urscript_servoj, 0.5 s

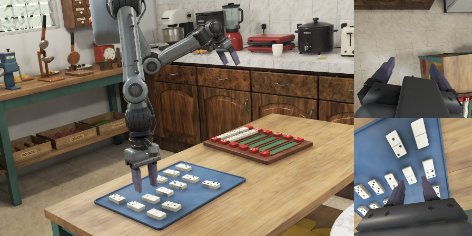R joints 18 98 -108 78 0 20 -29, 18 -737 878, 0 0 -100, -89 -45 0, 44. L joints 18 8 -11 104 19 -98 12, 580 255 1057, 41 7 -91, 33 -94 7, 94. Torso joints 718. Base. Camera -57 -2026 1434, 14 95 -27, 98 -17 -8
servoj([0.3055, 1.7167, -1.8830, 1.3667, 0.0056, 0.3430, -0.5128]) # right
rq_move(136) # right
servoj([0.3182, 0.1394, -0.1871, 1.8114, 0.3367, -1.7022, 0.2080]) # left
rq_move(0) # left
set_torso([0.718])
set_base([0.000, 0.000, 0.0000])

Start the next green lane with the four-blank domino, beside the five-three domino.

servoj([0.2301, 1.5966, -2.0257, 1.1386, 0.2511, 0.4420, -0.4912]) # right
servoj([0.3185, 0.1398, -0.1879, 1.8110, 0.3368, -1.7017, 0.2087]) # left
set_base([0.000, 0.000, -0.0001])
